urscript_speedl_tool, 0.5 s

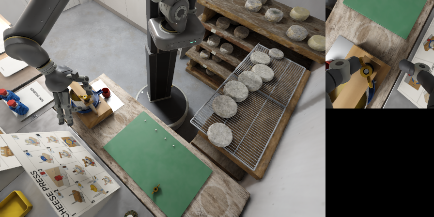R -319 620 373, 39 90 -17, -28 -6 -96, 62, tips 0 -43 168, 30 125 157, 0 42 172, -30 122 159. Base. Camera 856, 4 88 48, 100 -5 0

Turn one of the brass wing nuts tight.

speedl(in_tool([-0.027, 0.084, -0.006, 0.00, 0.00, 0.00]), a=5)
rq_move(152)
set_thumb([0.000, 0.000, 0.000])
set_index([0.000, 0.000, 0.000])
set_middle([0.000, 0.000, 0.000])
set_ring([0.000, 0.000, 0.000])
set_base([0.000, 0.000, 0.000])
